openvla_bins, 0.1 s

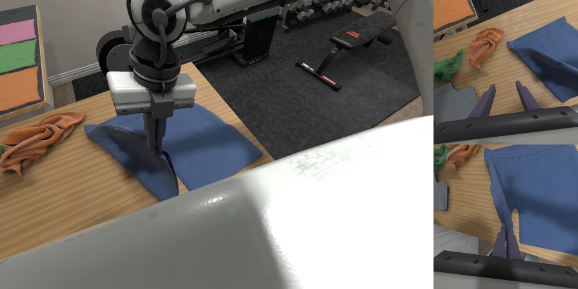R -146 -3 377, -30 61 73, 83 -22 52, 4. L -480 -3 299, -5 35 94, 95 -26 15, 58. Base. Head -20 60. Camera 1326, 0 -50 -87

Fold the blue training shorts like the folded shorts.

123 131 127 128 126 124 13 128 128 128 128 128 128 116 128 128 124 128 128
